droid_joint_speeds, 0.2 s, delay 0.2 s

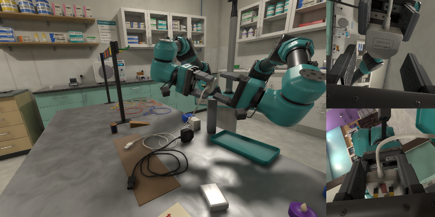R joints -10 68 37 55 69 5, 832 49 213, 7 95 -31, -19 -29 -94, 49. L joints 5 69 43 85 98 -11, 788 87 211, -7 -95 31, 18 29 94, 70. Camera 1313 183 292, -81 -52 -29, -52 85 -6

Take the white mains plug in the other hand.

[0.00, 0.00, 0.00, 0.00, 0.00, 0.00, 0.58, -0.05, -0.01, 0.03, 0.02, -0.04, -0.02, 0.31]
